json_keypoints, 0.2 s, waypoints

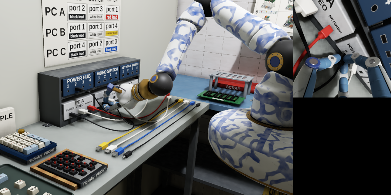R 616 70 39, 88 -4 -47, 19 -88 44, 8, tips 0 -12 145, 10 6 142, -7 9 145. Base. Camera -35 862 383, 50 -82 -29, -84 -54 6
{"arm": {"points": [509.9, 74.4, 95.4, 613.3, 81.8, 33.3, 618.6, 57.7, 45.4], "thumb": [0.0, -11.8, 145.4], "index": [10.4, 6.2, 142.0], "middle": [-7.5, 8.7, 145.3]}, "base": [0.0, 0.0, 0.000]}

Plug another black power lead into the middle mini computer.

{"arm": {"points": [514.1, 73.0, 95.6, 618.2, 78.1, 35.2, 622.2, 60.6, 44.0], "thumb": [0.0, -1.7, 140.2], "index": [7.3, 4.4, 139.4], "middle": [3.5, -2.2, 137.3]}, "base": [0.2, -0.2, 0.000]}
